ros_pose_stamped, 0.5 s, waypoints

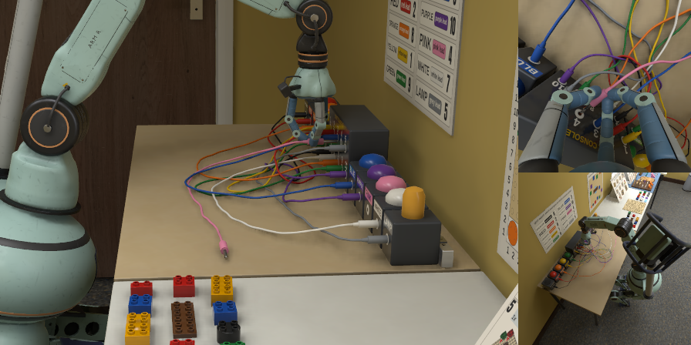R 463 -202 837, 0 -1 -100, 10 100 -1, 7, tips 0 -14 146, 8 9 144, -4 8 142. Base. Camera -372 -1710 1292, 41 86 -29, 90 -43 1
pose: {position: {x: 0.4630, y: -0.2017, z: 0.8373}, orientation: {x: 0.049, y: 0.999, z: -0.004, w: 0.000}}
gripper: {position: 0.0072}
thumb: {thumb_x: 0.0000, thumb_y: -0.0141, thumb_z: 0.1456}
index: {index_x: 0.0079, index_y: 0.0086, index_z: 0.1437}
middle: {middle_x: -0.0043, middle_y: 0.0080, middle_z: 0.1418}
base: {forward: 0.0000, left: 0.0000, turn_left: 0.000}

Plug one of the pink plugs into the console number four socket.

pose: {position: {x: 0.4743, y: -0.2064, z: 0.8345}, orientation: {x: 0.042, y: 0.999, z: -0.005, w: 0.001}}
gripper: {position: 0.0049}
thumb: {thumb_x: 0.0000, thumb_y: 0.0065, thumb_z: 0.1342}
index: {index_x: -0.0114, index_y: -0.0072, index_z: 0.1284}
middle: {middle_x: 0.0098, middle_y: -0.0058, middle_z: 0.1297}
base: {forward: 0.0001, left: 0.0000, turn_left: 0.000}
